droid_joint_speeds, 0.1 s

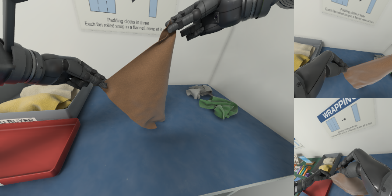R joints 139 51 -71 89 -67 61 -109, 580 -126 1135, -1 89 -46, 100 2 0, 0, tips 14 38 125, 24 47 125, 7 50 126, -10 43 56, -22 41 51. L joints 125 47 -68 114 75 -68 103, 576 58 984, 15 -74 -65, -98 -20 0, 0, tips 15 -47 124, 26 -50 126, 6 -51 127, -10 -43 56, -22 -42 51. Torso joints 65. Base. Head -10 12. Camera 286 -17 1128, 81 -17 -56, -16 -98 7

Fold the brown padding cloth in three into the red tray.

[-0.05, 0.07, 0.02, -0.01, 0.03, 0.06, -0.12, 1.00, 0.000, 0.000, 0.000, 0.000, 0.000, 0.000, 0.000, 0.000, 0.000, 0.000, 0.000, 0.000, 0.000, 0.000, 0.000, 0.37, -0.24, 0.06, -0.59, 0.51, -0.55, -0.77, 1.00, 0.000, 0.000, 0.000, 0.000, 0.000, 0.000, 0.000, 0.000, 0.000, 0.000, 0.000, 0.000, 0.000, 0.000, 0.000, 0.000, 0.000, 0.000, 0.00, 0.00, 0.00]
